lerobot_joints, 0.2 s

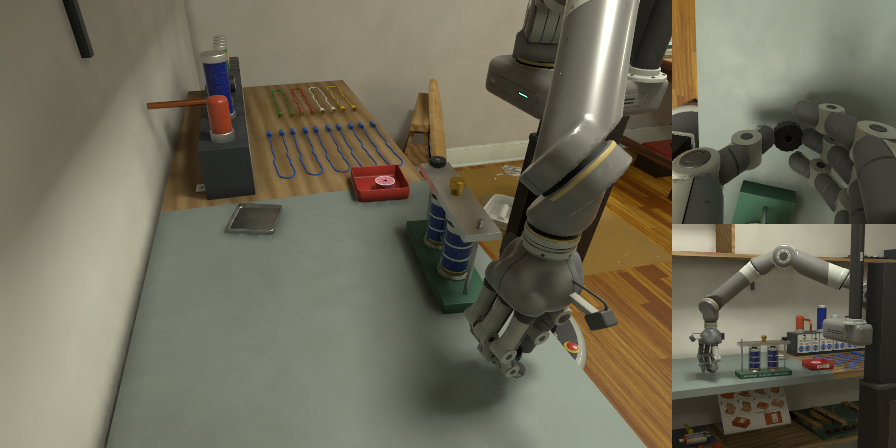R joints -58 60 -3 69 -13 60 32, 445 569 62, 0 0 -100, 99 11 0, 26, tips 0 -21 175, 30 18 176, 0 28 179, -30 17 176. Torso joints 870. Base. Camera 781 907 548, -19 -81 -56, -97 23 -1
{"j1.pos": -57.6, "j2.pos": 60.0, "j3.pos": -3.0, "j4.pos": 68.9, "j5.pos": -12.6, "j6.pos": 59.6, "j7.pos": 31.7, "grip.pos": 17, "thumb_x.pos": 0.0, "thumb_y.pos": -21.0, "thumb_z.pos": 174.6, "index_x.pos": 30.3, "index_y.pos": 17.5, "index_z.pos": 176.4, "middle_x.pos": 0.0, "middle_y.pos": 27.9, "middle_z.pos": 178.7, "ring_x.pos": -30.3, "ring_y.pos": 17.0, "ring_z.pos": 176.5, "t1.pos": 870.2, "forward.pos": 0.0, "left.pos": 0.0, "turn_left.pos": 0.0}

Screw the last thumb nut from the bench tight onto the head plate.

{"j1.pos": -54.0, "j2.pos": 55.1, "j3.pos": 2.2, "j4.pos": 71.8, "j5.pos": -18.9, "j6.pos": 62.0, "j7.pos": 9.8, "grip.pos": 7, "thumb_x.pos": 0.0, "thumb_y.pos": -14.8, "thumb_z.pos": 172.6, "index_x.pos": 30.3, "index_y.pos": 16.2, "index_z.pos": 176.4, "middle_x.pos": 0.0, "middle_y.pos": 16.6, "middle_z.pos": 175.6, "ring_x.pos": -30.3, "ring_y.pos": 16.1, "ring_z.pos": 176.6, "t1.pos": 870.1, "forward.pos": -0.1, "left.pos": 0.0, "turn_left.pos": 0.0}
